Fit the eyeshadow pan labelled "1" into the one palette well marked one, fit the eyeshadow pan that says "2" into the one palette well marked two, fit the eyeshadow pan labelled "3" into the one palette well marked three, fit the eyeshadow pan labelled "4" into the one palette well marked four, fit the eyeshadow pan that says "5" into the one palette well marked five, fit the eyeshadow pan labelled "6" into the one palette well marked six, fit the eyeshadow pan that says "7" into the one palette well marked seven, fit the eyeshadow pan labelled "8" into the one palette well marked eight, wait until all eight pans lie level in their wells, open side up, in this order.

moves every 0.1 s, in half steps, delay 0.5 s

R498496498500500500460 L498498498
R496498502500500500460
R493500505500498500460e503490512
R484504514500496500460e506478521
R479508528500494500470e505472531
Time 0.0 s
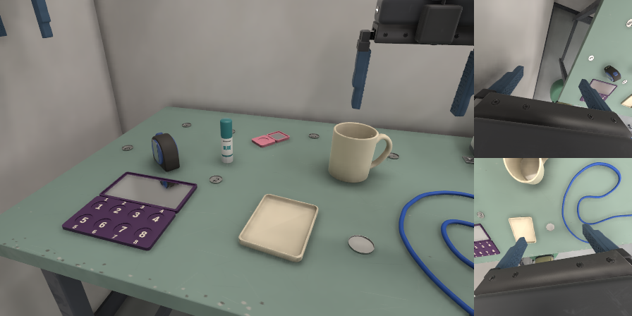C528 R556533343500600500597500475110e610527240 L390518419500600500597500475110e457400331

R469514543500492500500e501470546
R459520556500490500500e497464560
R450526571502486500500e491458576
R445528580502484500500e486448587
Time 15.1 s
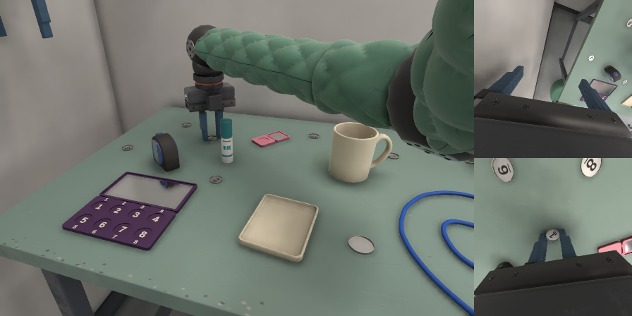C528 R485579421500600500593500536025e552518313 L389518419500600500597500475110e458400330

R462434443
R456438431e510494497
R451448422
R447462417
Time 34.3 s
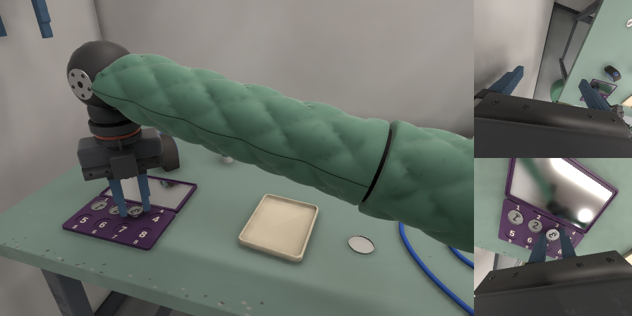C528 R459577347500600500593500536025e569537289 L390518419500600500597500475110e458400331

R498498498500500500506
hold
hold
hold
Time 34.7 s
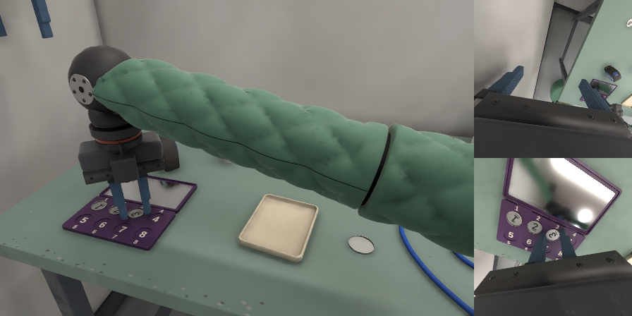C528 R459578347500600500593500536025e569537289 L390518419500600500597500475110e458400331

hold
R498492500500500500509
R500486500
R507480505
R519478510
R534474520
R549474528
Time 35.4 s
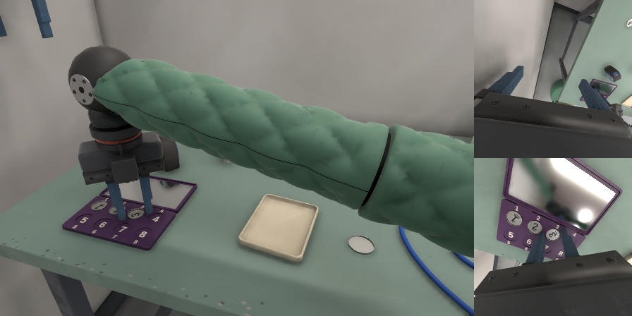C528 R459578347500600500593500536031e569537289 L390518419500600500597500475110e458400331

R564478538
R575482547
R587488552e541466491
R588492554e539466490
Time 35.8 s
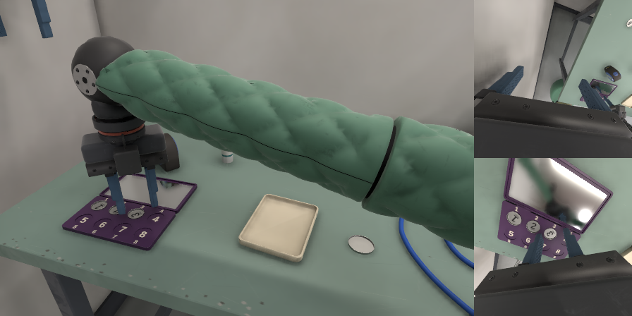C528 R462574349500600500593500536040e572535289 L390518419500600500597500475110e458400331

R590492557
R590494555
R588494554
R588494554
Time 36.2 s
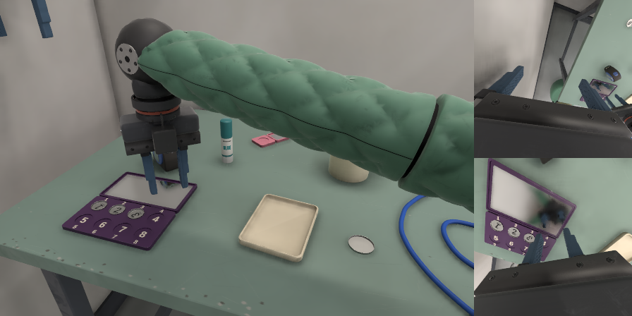C528 R476570358500600499593501536040e580529286 L390518419500600500597500475110e458400331

R592494557
R594496557
R588496554
R588496554502500498500e509476507
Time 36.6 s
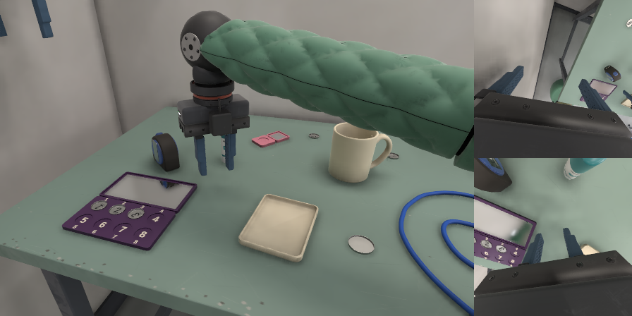C528 R496570370499600499593501536040e588522283 L390518419500600500597500475110e458400331

R592496557
R592498557
R590498557
R586498554
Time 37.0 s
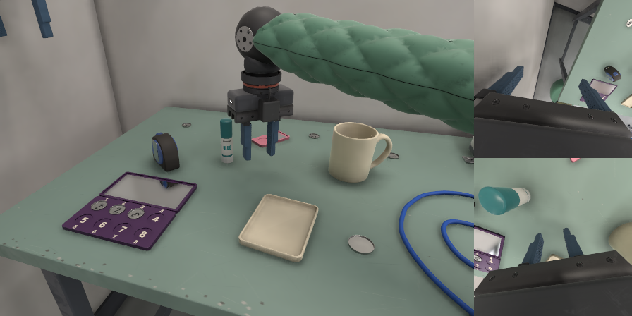C528 R516570382499600499593501536040e593518282 L390518419500600500597500475110e457400331

R588502554
R590504555
R586506554
R585510552
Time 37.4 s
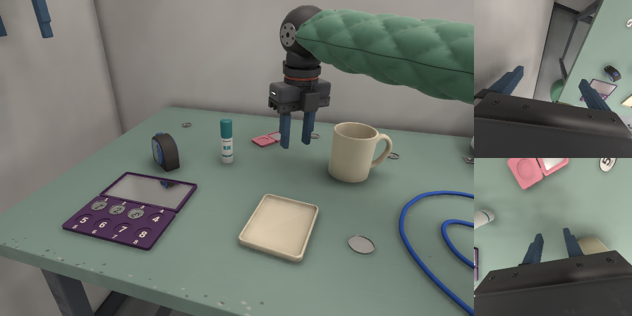C528 R536570395500600500593500536040e595513283 L390518419500600500597500475110e457400331

R577516547e469488543
R566520540
R551518532
R536520520
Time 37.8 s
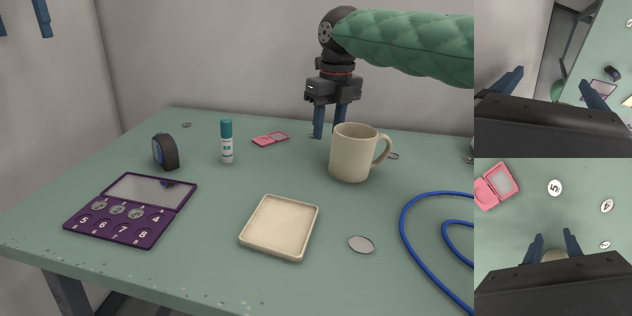C528 R556571407499600500593501536040e593510286 L390518419500600500597500475110e457400331

R519516512
R507512505
R502506500
hold
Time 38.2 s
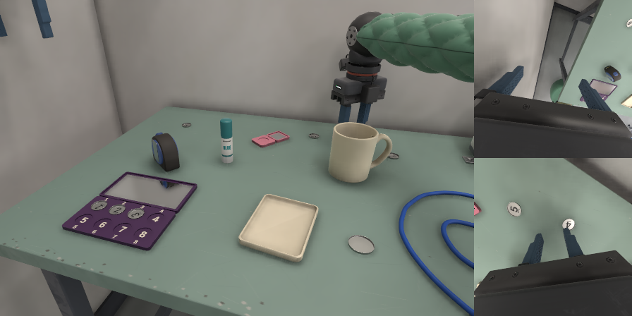C528 R572575417499600500593501536040e590508292 L390518419500600500597500475110e457400331

hold
hold
hold
hold
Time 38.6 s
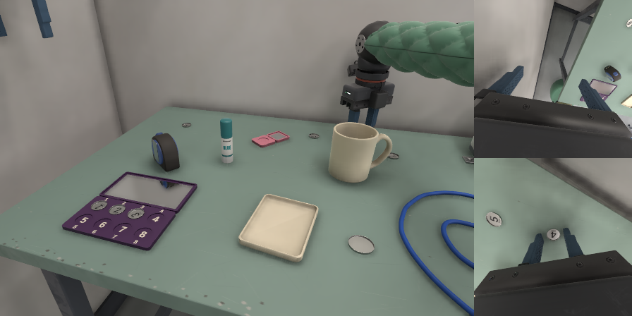C528 R576579420500600500593500536040e588508293 L390518419500600500597500475110e457400331

hold
hold
R496496498500500500482
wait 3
R498492500
R496488498
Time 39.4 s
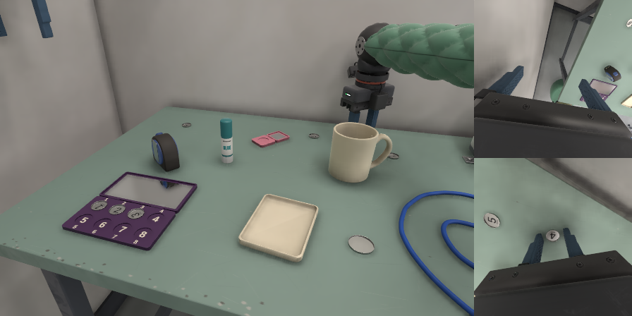C528 R576580420500600500593500536040e588508293 L390518419500600500597500475110e457400331

R491482495
R483476488
R472470479
R457468469
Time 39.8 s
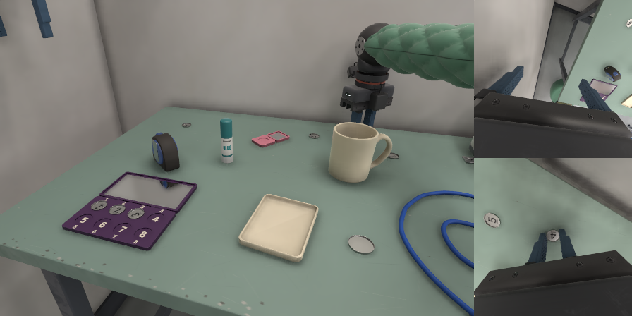C528 R576579420500600500593500536025e588508293 L390518419500600500597500475110e457400331

R440472461
R427474449e507508489
R414478442e506510487
R409484437e504516486
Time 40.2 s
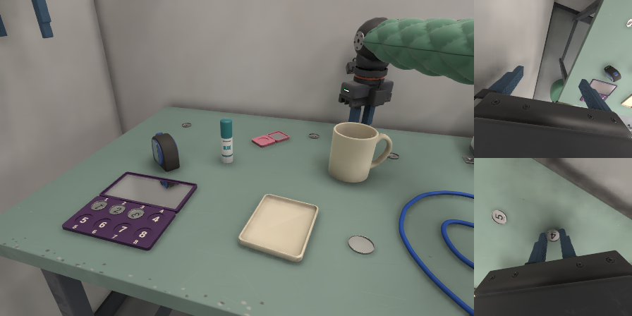C528 R573575417500600500593500536025e590508291 L390518419500600500597500475110e457400331

R405490435
R403494435
R405496437
R403498435
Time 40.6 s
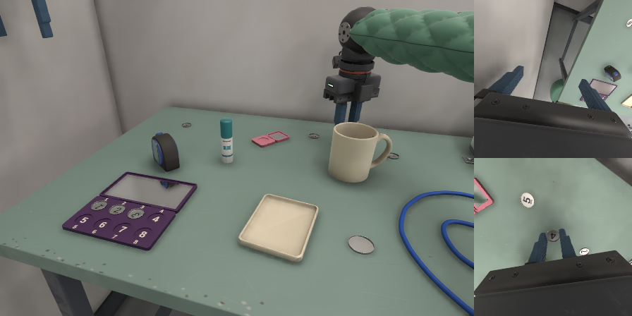C528 R559570407500600501593499536025e595509285 L390518419500600500597500475110e457400331

R405500435
R403498435e486520502
R407498435
R403498433
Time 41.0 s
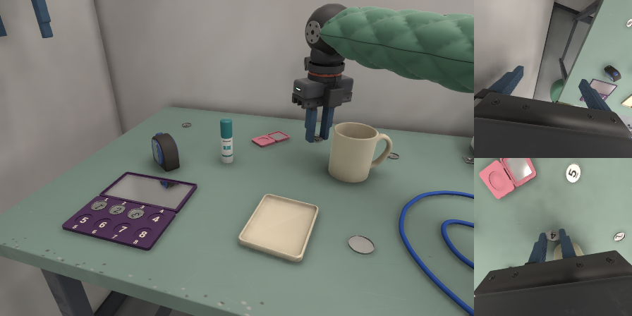C528 R539569394500600501593499536025e597513281 L390518419500600500597500475110e457400331

R405502435
R405500435
R403500433
R405500435
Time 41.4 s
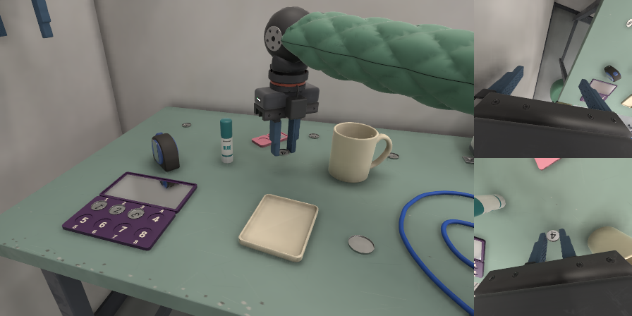C528 R519570380500600501593500536025e595517279 L390518419500600500597500475110e457400331

R403502435
R407502437e462526520
R411504437
R422506445
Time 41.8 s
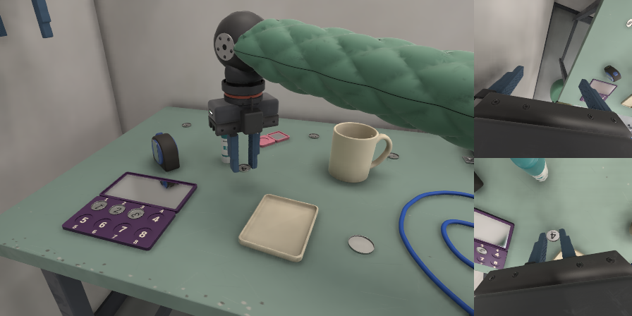C528 R499570366500600501593500536025e591523280 L390518419500600500597500475110e457400331

R435512454
R448514466
R465514476
R481510486
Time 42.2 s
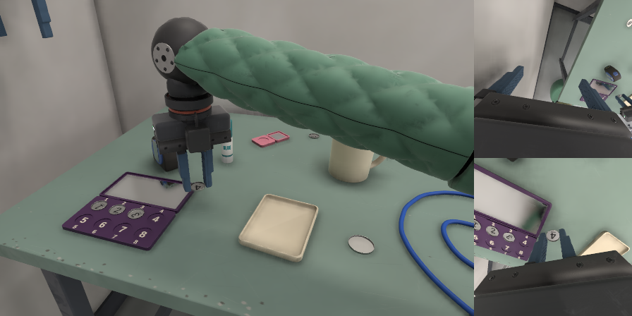C528 R480571352500600500593500536025e583529283 L390518419500600500597500475110e458400331

R491508493
R494506495
hold
hold
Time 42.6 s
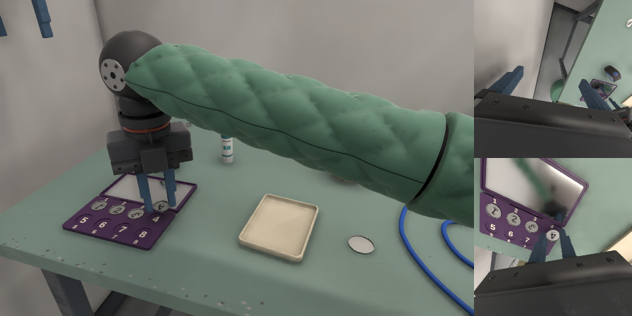C528 R468574345500600500593500536025e577534284 L390518419500600500597500475110e458400331

hold
R498502500
R498506500
R498506500
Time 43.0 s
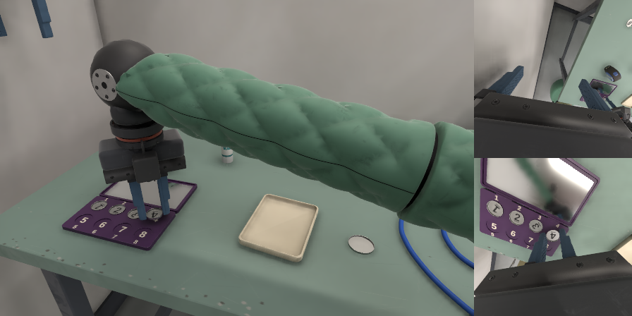C528 R467576344500600500593500536025e576536284 L390518419500600500597500475110e458400331

R498502500
hold
R498498498
hold
hold
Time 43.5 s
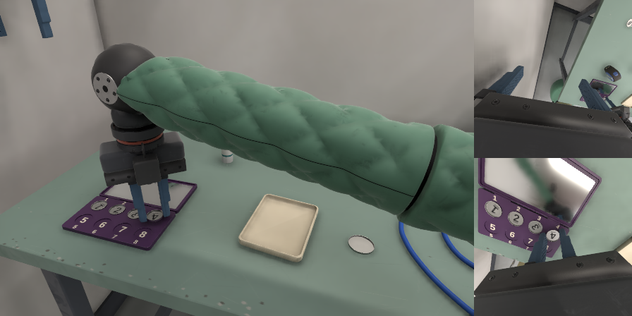C528 R467578344500600500593500536025e576536284 L390518419500600500597500475110e458400331

R498498500500500500506
hold
hold
hold
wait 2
